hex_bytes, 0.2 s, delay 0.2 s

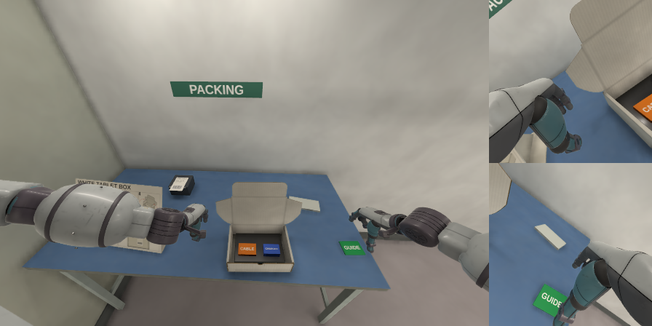R 490 637 393, 0 100 2, -2 -2 100, 79, tips 22 -11 152, 22 121 155, 9 55 93. L -185 619 398, 1 100 7, -9 7 -99, 61, tips 21 -17 153, 30 -99 154, 6 -99 154. Base. Head 17 36. Camera 1552, 0 58 81, 100 0 0

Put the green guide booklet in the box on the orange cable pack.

8027E888880080080082F7FB8267FF7FA7A58018008008008008008008008008007CA800800800800800800800800800800800800800800
